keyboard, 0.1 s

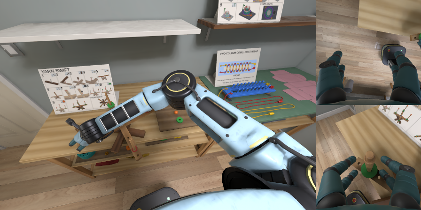R -349 474 237, -63 73 26, 38 0 93, 53, tips 19 -34 131, 19 35 131, -19 35 131, -19 -34 131. L -610 310 105, 0 100 0, 94 0 33, 112, tips 19 66 131, 19 -66 131, -19 -66 131, -19 66 131. Base. Head -19 46. Camera 592, 0 73 69, 100 0 0

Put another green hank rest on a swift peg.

R> d10 r4 s4
